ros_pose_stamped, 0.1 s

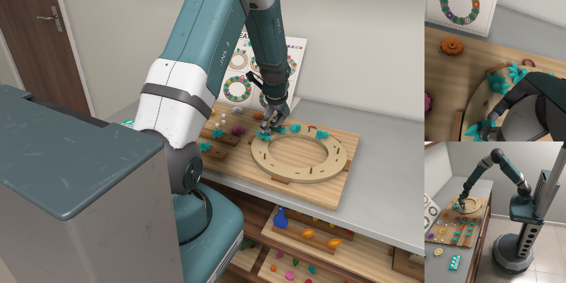R 596 57 71, -22 33 -92, 84 -41 -35, 3, tips 15 34 124, 16 60 125, 6 45 64. Base. Camera -195 -259 595, 69 46 -56, 54 -84 -3
pose: {position: {x: 0.5956, y: 0.0569, z: 0.0710}, orientation: {x: -0.839, y: -0.506, z: 0.012, w: 0.202}}
gripper: {position: 0.0029}
thumb: {thumb_x: 0.0153, thumb_y: 0.0344, thumb_z: 0.1242}
index: {index_x: 0.0157, index_y: 0.0600, index_z: 0.1251}
middle: {middle_x: 0.0064, middle_y: 0.0447, middle_z: 0.0643}
base: {forward: 0.0000, left: 0.0000, turn_left: 0.000}

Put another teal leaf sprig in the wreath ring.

pose: {position: {x: 0.5955, y: 0.0575, z: 0.0674}, orientation: {x: -0.836, y: -0.509, z: 0.017, w: 0.204}}
gripper: {position: 0.0000}
thumb: {thumb_x: 0.0155, thumb_y: 0.0406, thumb_z: 0.1224}
index: {index_x: 0.0170, index_y: 0.0545, index_z: 0.1235}
middle: {middle_x: 0.0064, middle_y: 0.0446, middle_z: 0.0641}
